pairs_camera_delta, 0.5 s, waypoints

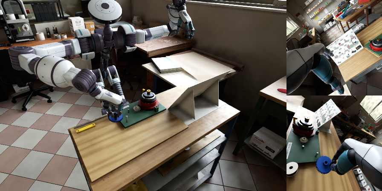R -151 104 891, 1 84 55, 100 0 -1, 1, tips 21 43 153, 25 73 155, 8 56 78. L 306 -465 1265, 0 83 56, -49 -49 72, 119, tips 21 14 152, 30 -130 154, 6 -130 154. Base. Camera 746, 0 -83 -56

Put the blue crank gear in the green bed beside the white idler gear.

R: position x=+9 y=-24 z=+41 rotation rx=+0.4 ry=+17.3 rz=+11.4 grip=-1 thumb thumb_x=+5 thumb_y=+21 thumb_z=-7 index index_x=+3 index_y=-21 index_z=-8 middle middle_x=+0 middle_y=+0 middle_z=+0 | L: position x=+0 y=+0 z=-1 | base forward=+0 left=+0 turn_left=+0.0
